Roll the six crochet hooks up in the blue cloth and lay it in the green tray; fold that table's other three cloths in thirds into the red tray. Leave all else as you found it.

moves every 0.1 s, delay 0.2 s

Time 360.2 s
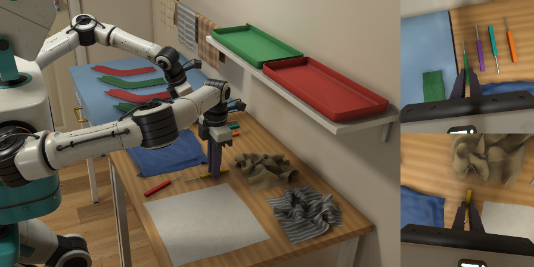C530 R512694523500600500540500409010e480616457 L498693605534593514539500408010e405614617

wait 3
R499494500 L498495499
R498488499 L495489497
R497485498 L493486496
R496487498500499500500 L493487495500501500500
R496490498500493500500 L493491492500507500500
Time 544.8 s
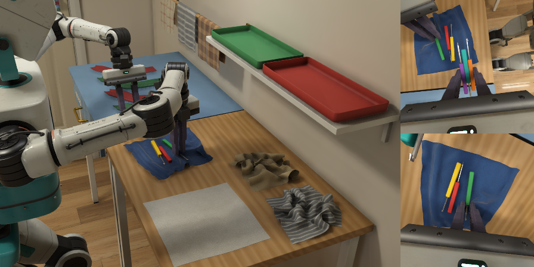C530 R485692552500600500581500559016e476621477 L446677573513595472410500457032e375616634

hold
L500500500500500500504
R500502500
R500505500
R500507500
R500507500
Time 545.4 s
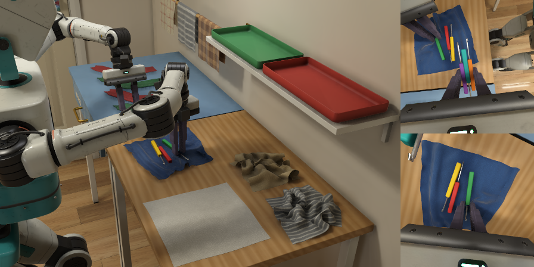C530 R485693552500600500581500559016e476622477 L446677573513595472410500457032e375616634

R500508500 L500501500500500500490
R500507500
R500508500
R500509500
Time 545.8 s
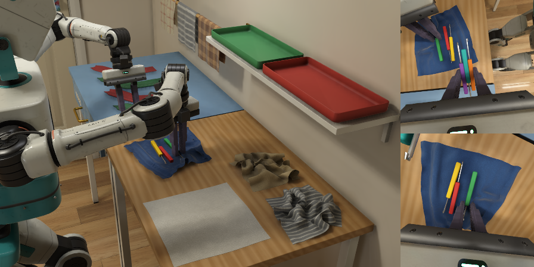C530 R485694552500600501581499559016e476622477 L446677573513595472410500457032e375616634

hold
R500510500
L501500500500500500504
hold
hold
L501500501
L501500501500500500490
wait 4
L501501500500500500504
hold
hold
R500502500 L500500501500500501490
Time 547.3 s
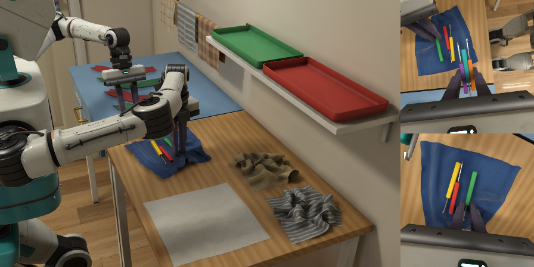C530 R485694552500600501581499559016e476622477 L446677573514595473410501457033e375616634

hold
R500500500
R500495500500500500503
R500492500
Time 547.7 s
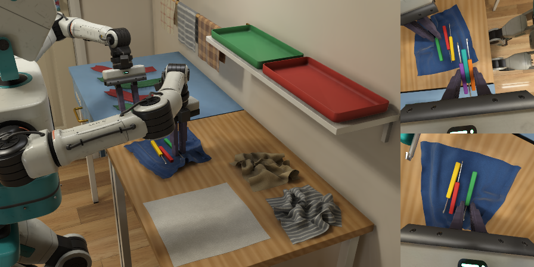C530 R485694552500600500581500559016e476622477 L446677573513595473410500457032e375616634

R500491500500500500505
R503492498500502500500 L500500500500500500504
R507493495500503500507
R511493493499503500500
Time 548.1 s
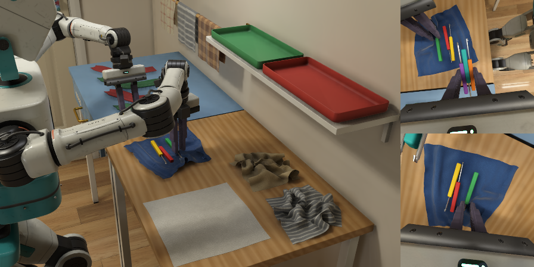C530 R485690552500600500581500558020e476620477 L446677573513595473410500457032e375616634

R513494492499503500500
R513494491500503500500
R514494490500503500505 L500500500500500500490
R514495490500504500500
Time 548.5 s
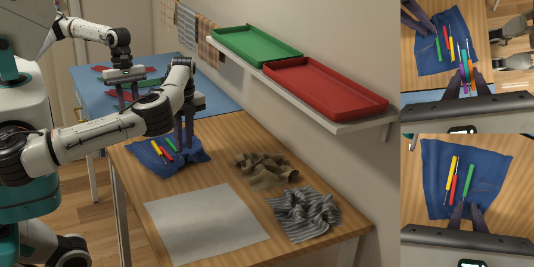C530 R490687548500600500584500554022e477619475 L446677573513595473410500457033e375616634

R513496492500504500500
R511496493499503500500
R508497494499503500500
R505498497 L500500500500500500504
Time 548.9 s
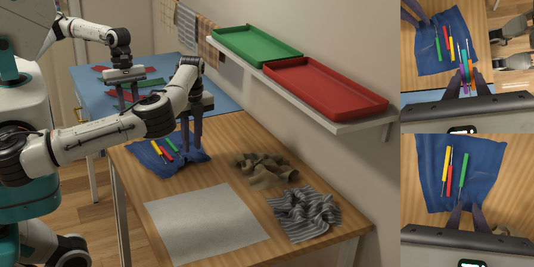C530 R496685545500600499587501550027e477619472 L446677573513595473410500457032e375616634

R502499499500501500503
hold
L500500500500500500490
hold
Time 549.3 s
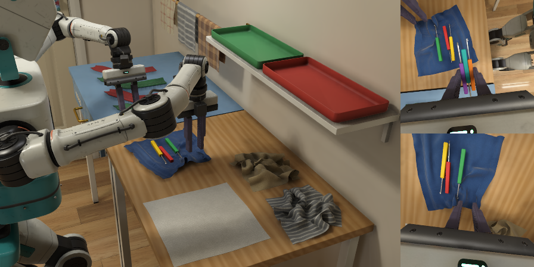C530 R497684544499600499588501548030e477618472 L446677573513595473410500457033e375616634

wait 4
L500500500500500500504
R500501500500500500510
R498501498500499500500
R496502495500497500520
R494503493501497500500
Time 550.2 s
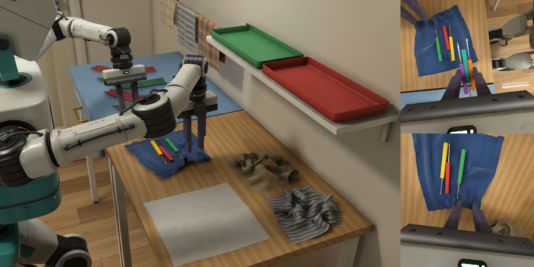C530 R497685544500600499587501548030e477618472 L446677573513595473410500457033e375616634

R493504491501497500516 L500500500500500500490
R492505490500497500500
R492505491500497500511
R493505493500497500500
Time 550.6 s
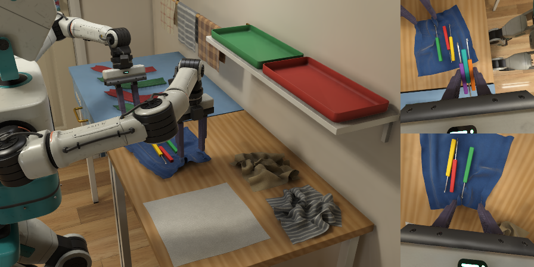C530 R494686540500600500585500553061e479619466 L446677573513595473410500457033e375616634

R495505494500497500500
R498506496
R500508498 L500500500500500500504
R500509500
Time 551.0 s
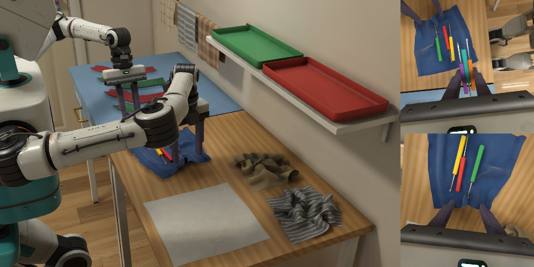C530 R492689537500600500583500556072e480620463 L446677573513595473410500457032e375616634

R499509500
R499508501 L500500500500500500490
R500506500
R500504500
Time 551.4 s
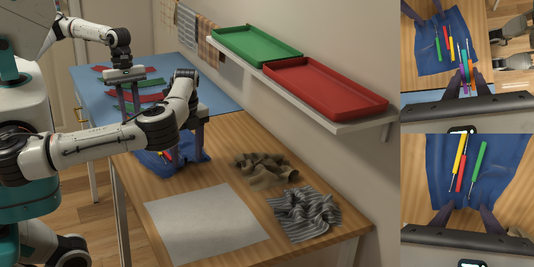C530 R492693537500600500583500556072e480622463 L446677573513595473410500457033e375616634

hold
R500500500
L500500500500500500504
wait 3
R500501500 L500500500500500500490
R500503500
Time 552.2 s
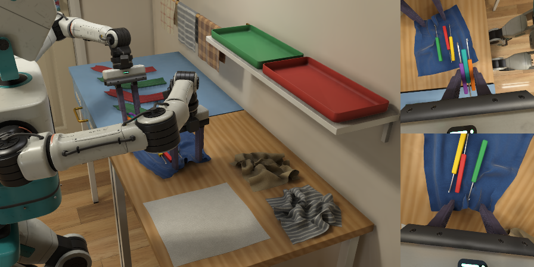C530 R492693537500600500583500556072e480622463 L446677573513595473410500457033e375616634

R500505500
R500505500
R500506500
R500506500500500500505 L500500500500500500504
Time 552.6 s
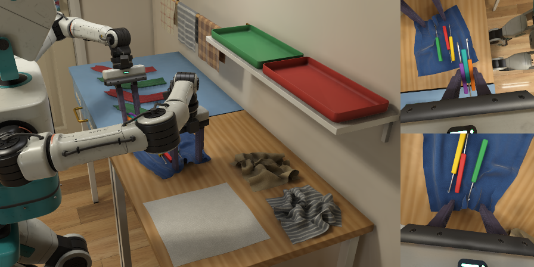C530 R492694537500600500583500556072e480622463 L446677573513595473410500457032e375616634

hold
R499505499500500500510
L501500500
R498504498500500500505 L501500500500500500490
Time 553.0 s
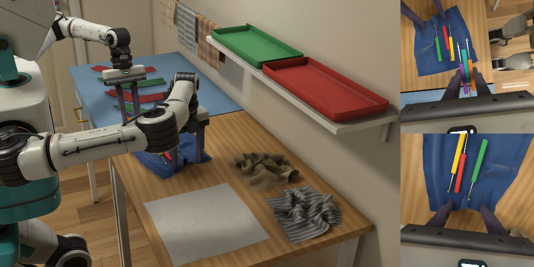C530 R492694537500600500583500556082e480622463 L446677573513595473410500457033e375616634

hold
R498504499501500500506 L500500500
R498504498
R498505498500500500505
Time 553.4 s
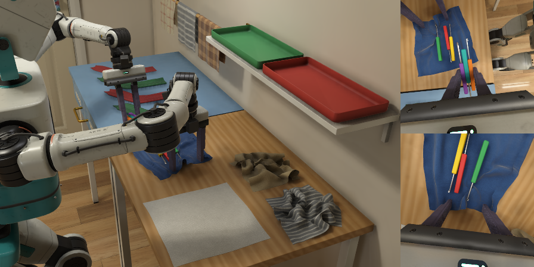C530 R491694537500600500583500556093e480622463 L446677573513595473410500457032e375616634

L500500500500500500504
R498504499500500500506
hold
R498504498500500500505
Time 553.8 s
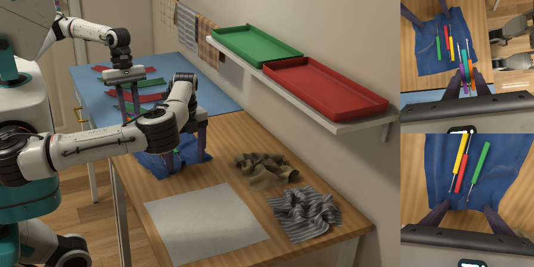C530 R491694537500600500583500556103e480622462 L446677573513595473410500457032e375616634

hold
R498503498500500500505 L500500500500500500490
hold
R499504499500500500505
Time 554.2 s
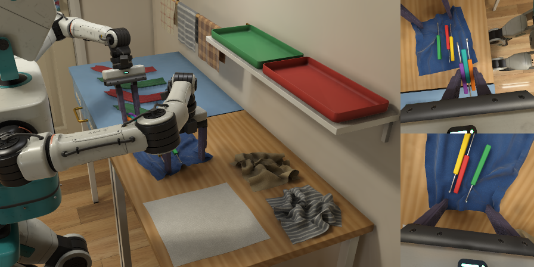C530 R490694536500600500583500556113e480622462 L446677573513595473410500457033e375616634

R498505499
R498505498500501500506
R498505498
L501500500499500500504
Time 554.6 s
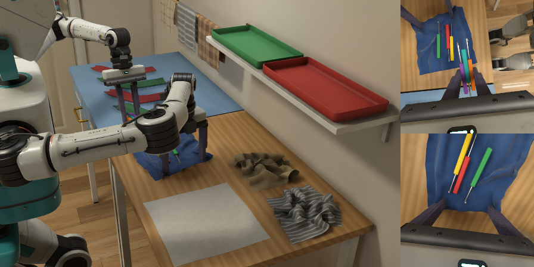C530 R490694536500600500583500556123e480622462 L446677573513595473410500457032e375616634

R499506498
hold
R499506499 L500500500501500500490
hold
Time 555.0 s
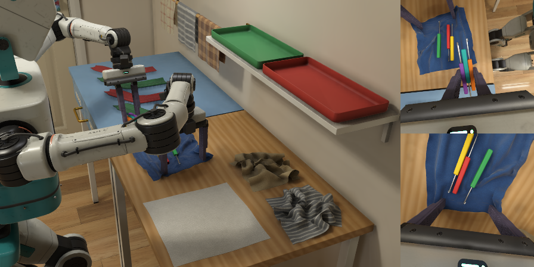C530 R489694536500600500583500556123e480622461 L446677573513595472410500457033e374616634

L500500500500500500500
hold
hold
hold
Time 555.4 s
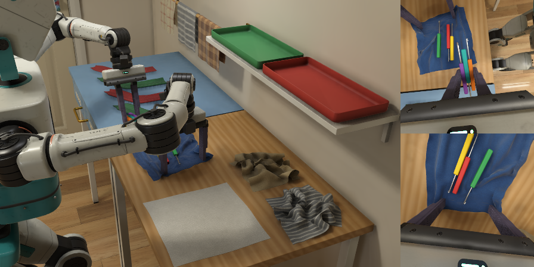C530 R489694536500600500583500556123e480622462 L446677573514595472410500457032e375616634

L501500500500500500504
hold
hold
hold
L500500500500500500490
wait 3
R499502499501500500497 L499500501
R499498499 L498500501499500500500
R499492499 L498499500
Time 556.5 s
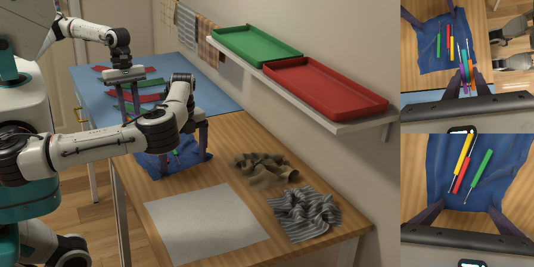C530 R489694536500600500583500556124e480622461 L446677573514595472410500457033e374616634

R499488500500500500506 L497499500
R500488500500500500490 L496499501499500500500
R500490501500500500488 L496499501499499500504
R498493504500502500500 L496499501
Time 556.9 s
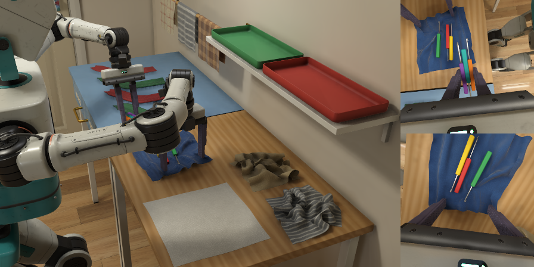C530 R489690535500600500583500556110e480620460 L444676574514595471410500457032e372617634

R497495508500504500488 L496499501499500500500
R496496512500504500500 L496500501
R495497514500504500488 L497500501
R494498515500505500500 L498499500499500499490
